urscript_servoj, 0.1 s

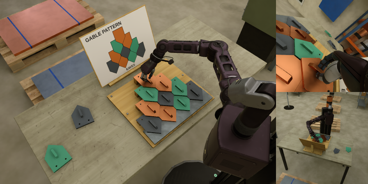R joints 62 74 -69 85 116 -59 -59, 481 -343 71, 4 3 -100, 53 85 5, 13, tips 13 28 104, 20 53 106, 5 54 105, -8 36 47, -18 35 43. Torso joints 627. Base. Camera 234 417 1055, 22 -54 -81, -94 -35 -2
servoj([1.0869, 1.2943, -1.1960, 1.4865, 2.0220, -1.0304, -1.0384])
rq_move(213)
set_thumb([0.013, 0.028, 0.104])
set_index([0.020, 0.053, 0.106])
set_middle([0.005, 0.054, 0.105])
set_ring([-0.008, 0.036, 0.047])
set_little([-0.018, 0.035, 0.043])
set_torso([0.627])
set_base([0.000, 0.000, 0.0000])

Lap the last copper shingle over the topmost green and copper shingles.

servoj([1.0929, 1.2966, -1.1926, 1.4900, 2.0202, -1.0376, -1.0317])
rq_move(210)
set_thumb([0.013, 0.027, 0.104])
set_index([0.020, 0.053, 0.105])
set_middle([0.005, 0.053, 0.105])
set_ring([-0.008, 0.035, 0.047])
set_little([-0.018, 0.034, 0.044])
set_base([0.000, 0.000, -0.0002])
